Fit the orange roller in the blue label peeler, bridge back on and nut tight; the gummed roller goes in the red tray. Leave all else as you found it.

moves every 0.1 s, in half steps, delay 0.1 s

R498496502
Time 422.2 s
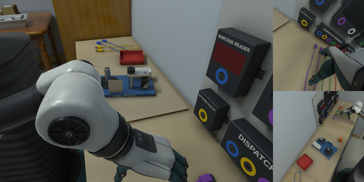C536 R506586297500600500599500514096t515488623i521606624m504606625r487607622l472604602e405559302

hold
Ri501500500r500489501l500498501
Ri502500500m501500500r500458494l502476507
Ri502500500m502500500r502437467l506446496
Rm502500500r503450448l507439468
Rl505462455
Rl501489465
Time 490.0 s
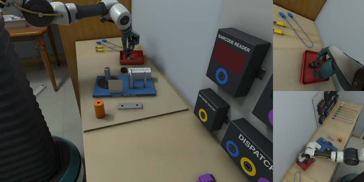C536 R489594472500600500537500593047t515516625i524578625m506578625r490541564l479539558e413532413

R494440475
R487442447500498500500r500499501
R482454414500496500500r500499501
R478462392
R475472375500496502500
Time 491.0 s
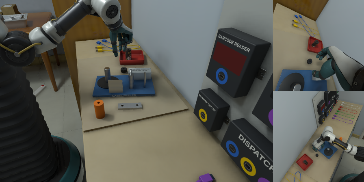C536 R480576422501600500533500594047t515516625i524578625m506578625r490540566l478539560e404558378

R472496361500496502500
R474498359
R474502365500496502500
R475504371
R475508377500496502500
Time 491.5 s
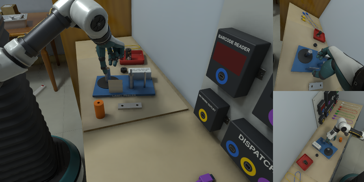C536 R474577387500600500530500595047t515516625i524578625m506578625r490540566l478539560e400552332

R474514381
R478522392500498500500
R483530416500498500500
R491532445500498500500
R496528476500498500500
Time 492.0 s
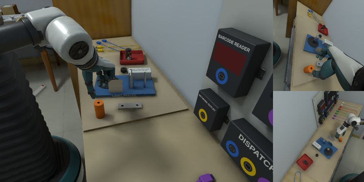C536 R469584362500600500528500596047t515516625i524578625m506578625r490540566l478539560e394528303

R498516496
R500506504
hold
hold
hold
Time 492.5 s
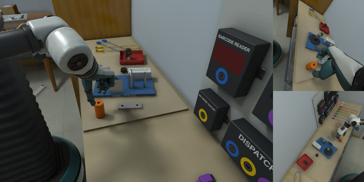C536 R469586362500600500527500596047t515516625i524578625m506578625r490540566l478539560e393530304

hold
hold
R500498502
R502498502
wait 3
R498510502t500505500i500495500m500495500
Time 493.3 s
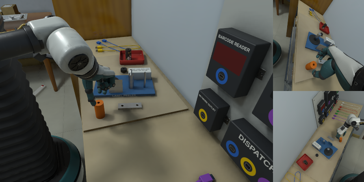C536 R469586362500600500527500596047t515516625i524578625m506578625r490540566l478539560e393530304

R498522502
R498532504t500505500i500495500m500495500
R498532504t500505500i500495500m500495500
R498526504t500505500i500495500m500495500
R500516502t500505500i500495500m500495500
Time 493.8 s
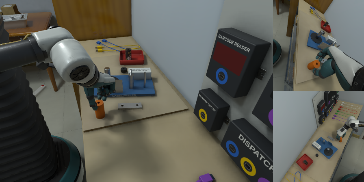C536 R469594362500600500527500596032t515523625i524570625m506570625r490540566l478539560e392537308

R500508502t500505500i500495500m500495500
Rt500505500i500495500m500495500
Rt500501500i500499500m500499500
Rt501508498i499497499m500497499r500500499l500500499
R500500500t501515496i499494498m500495497r500500497l501500497
Rt502519494i499492497m500492496
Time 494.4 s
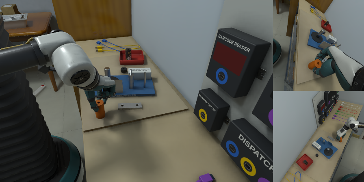C536 R469595362500600500527500596025t515526625i524566625m506566626r490540566l478539559e391538309

Rr500500497l501500497
R498492502i498491498m500491497r500500497l501500497
R498480502t501517495r500500497
R505454509r500500497l500500498
R514424519r500500497l500500498
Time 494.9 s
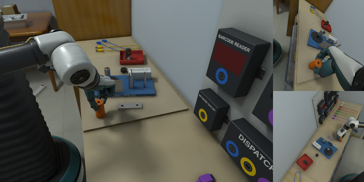C536 R469593362500600500528500596024t515528624i524566625m507566625r490540561l479539555e392536307

R533404537
R553404555i499490497r500501498l500501498
R570418572
R581434584
R586448590m499491497r499501499l500501499
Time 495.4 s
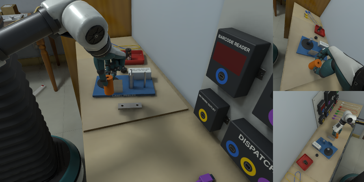C536 R481572374500600500527500596024t515527624i524566625m507566625r491540557l479540552e407543327

R588458592
R586472590
R581486584r500502499l500501499
R566506570
R548524550
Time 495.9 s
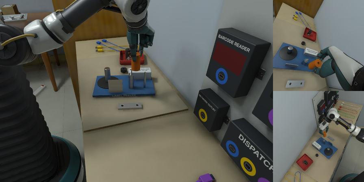C536 R503565396499600500527500596024t515527624i524566625m506566625r490542556l478542551e426538364

R526532528
R509526509
R502514500
hold
hold
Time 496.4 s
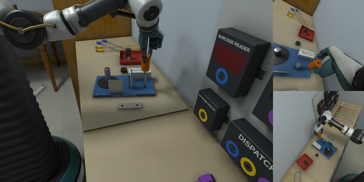C536 R509571401499600500527500596024t515527624i524566625m506566625r490543556l478542551e428536369

hold
R496496502
hold
R496498500
R496502498
R496506500
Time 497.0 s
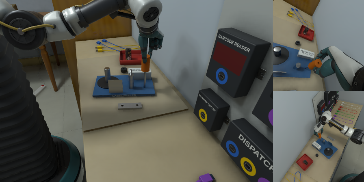C536 R509572401500600500527500596024t515527624i524566625m506566625r490543556l478542551e427536369

R496508500
R496508502
R496508502
R496508502
R496508500
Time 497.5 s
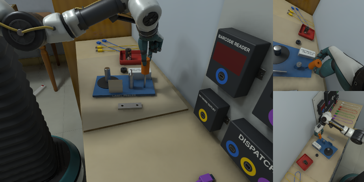C536 R509575401500600500527500596024t515527624i524566625m506566625r490543556l478542551e427537369

R496504500
hold
R498496502
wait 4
R494494499
hold
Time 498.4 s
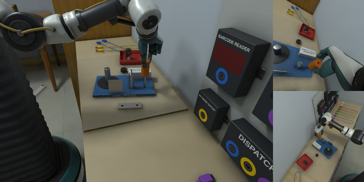C536 R509576401500600500527500596024t515527624i524566625m506566625r490543556l478542551e427537369

hold
hold
R498514502
R498532502
R496548502
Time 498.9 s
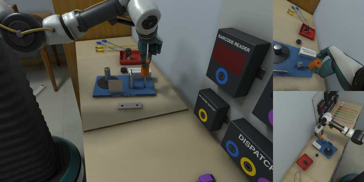C536 R509578401500600500527500596024t515527624i524566625m506566625r490543556l478542551e426538369

R498552502
R498550500
R498540500
R498524502
R496510502
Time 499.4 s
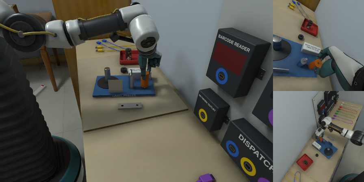C536 R509591401500600500527500596024t515527624i524566625m506566625r490543556l478542551e426538371

hold
hold
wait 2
Rt501513497i499493498m500493498
Rt500504499i500498499m500498499
Rt500499500i500501500m500501500
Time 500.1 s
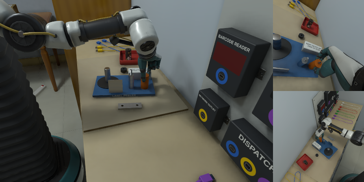C536 R509592401500600500527500596025t515526624i524566625m506566625r490543556l478542551e426538371

Rt500497500i500503500m500503500
Rt500496500i500505500m500505500
Rt500489500i500512500m500512500r500498504l500498504
R498496502t500491500i500509500m500510500r500499504l500499503
Rt500495500m500506500r500498507l501498506
Ri499501500l500500503
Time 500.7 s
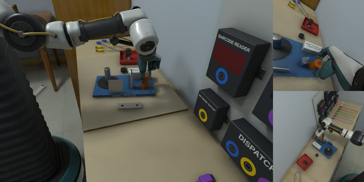C536 R509592401500600500527500596047t514516624i524577625m506578625r490541560l478541554e426538371

Rr500500503l500500503
Rr500500502l500500502
Rr500500502
R496490500
R496466500r500500501l501500501
R494442497r500500501
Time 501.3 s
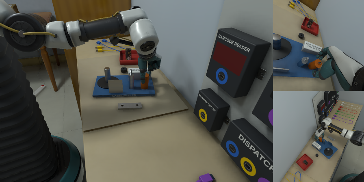C536 R509591401500600500527500596047t514516624i523578625m506578625r490540565l478540558e426538370

R486438481500492500500l500499501
R474454456500482500500l500499501
R459478422500474500500
R447500401500470500500
R443532399500470502500
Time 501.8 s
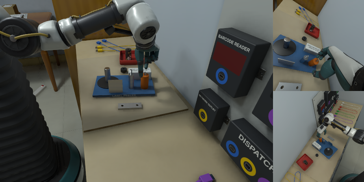C536 R503581390501600500515500599047t514516624i523578625m506578625r490540566l479539560e423541357

R450552413500472502500
R465564443500478502500
R481562470500486500500
R491546491500494500500
R494528497
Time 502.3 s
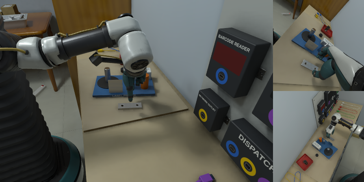C536 R494595374500600500495500600047t514516624i523578625m506578625r490540566l479539560e420543349

hold
hold
hold
R498508502t501505500i500495500m500495500
R498520502500498500500
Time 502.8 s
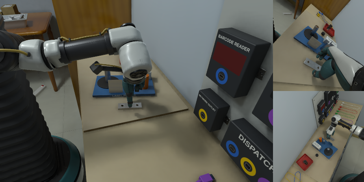C536 R494598373500600500495500600047t514516624i523578625m506578625r490540566l479539560e420543350

R498528504t500505500m500495500
R498526502t500504500i500496500m500495500
R496522500t500504500i500496500m500495500
R496512500t500504500i500496500m500495500
R498504502t500504500i500496500m500495500
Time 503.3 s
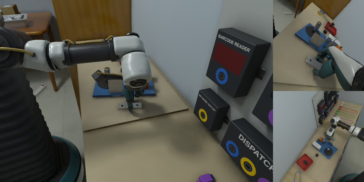C536 R494605374499600500494500600033t515523624i523571625m506570625r490540566l479539560e421542353

R498500502t500504500i500496500m501500500
Rt499505500i500496500m500501500
Rt499505500i500496500
Rt499506500i500501500
Rt500506498i500498499m500497499
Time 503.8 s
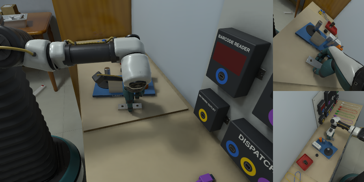C536 R494605373500600500494500600027t516525625i524566626m506569625r490540566l479539560e422542353

Rt500512496i499495498m500494498r500500497l500500498
R496494504t500516495i499492498m500493498l501500497
R496482504r500500497
R499452510r500500497l501501497
R502416518t502513497m500494498r500500497
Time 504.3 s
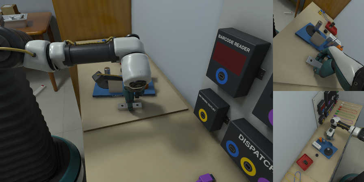C536 R494604374500600500494500600024t515528624i524566625m506567625r490540563l479539557e421542352

R507392539r500500497l500500498
R512388565r500500497l500500498
R520402588
R524424596r500501497l500501498
R522452588
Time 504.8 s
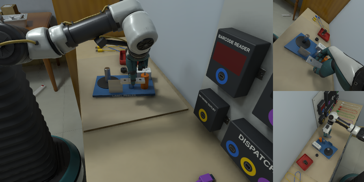C536 R498579388500600500494500600024t516528624i524566625m506566625r490540559l479540553e425539361

R516482572
R508504545r499501499l500501499
R500512518
R498508502
Rr500501499l500501499
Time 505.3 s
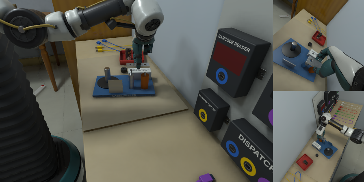C536 R502578401499600500494500600024t516528624i524566625m506566625r490542557l478541552e428535369

hold
hold
R498496504
R498498504
R498502504500502500500
